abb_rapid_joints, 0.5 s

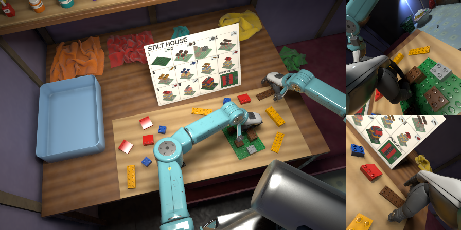R joints 88 45 -84 75 68 -49 23, 674 -286 828, 0 0 -100, 98 21 0, 60, tips 15 -4 124, 15 100 126, 6 43 74. L joints 90 3 -91 74 86 -49 -12, 509 -131 826, 1 0 -100, -16 99 0, 8, tips 18 -30 107, 18 -61 108, 6 -44 66. Torso joints 217. Base. Camera 114 217 1851, 46 -4 -89, -20 -98 -7
T_ROB_R: MoveAbsJ [87.6,45.2,-83.9,74.7,67.5,-48.5,23.4], vmax, fine, tool0;
T_ROB_R: g_MoveTo 60.5;
T_ROB_R: Set_thumb [15.0,-4.0,124.0];
T_ROB_R: Set_index [15.1,99.5,125.7];
T_ROB_R: Set_middle [6.0,43.5,74.5];
T_ROB_L: MoveAbsJ [89.6,3.1,-90.7,74.0,85.5,-48.6,-12.2], vmax, fine, tool0;
T_ROB_L: g_MoveTo 7.6;
T_ROB_L: Set_thumb [17.7,-30.1,107.1];
T_ROB_L: Set_index [18.0,-61.4,108.5];
T_ROB_L: Set_middle [6.1,-43.9,66.2];
Set_torso [217.4];
Set_base [0.0,0.0,0.0];

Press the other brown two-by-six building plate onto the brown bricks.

T_ROB_R: MoveAbsJ [87.2,44.7,-83.9,74.0,67.4,-48.1,23.3], vmax, fine, tool0;
T_ROB_R: g_MoveTo 29.1;
T_ROB_R: Set_thumb [16.5,18.8,106.8];
T_ROB_R: Set_index [16.1,77.9,107.6];
T_ROB_R: Set_middle [5.8,43.5,74.3];
T_ROB_L: MoveAbsJ [89.8,3.7,-92.4,74.8,85.2,-46.3,-11.0], vmax, fine, tool0;
T_ROB_L: g_MoveTo 3.9;
T_ROB_L: Set_thumb [17.0,-31.5,105.8];
T_ROB_L: Set_index [18.4,-56.7,105.9];
T_ROB_L: Set_middle [6.1,-43.8,65.7];
Set_base [0.0,-0.1,0.0];
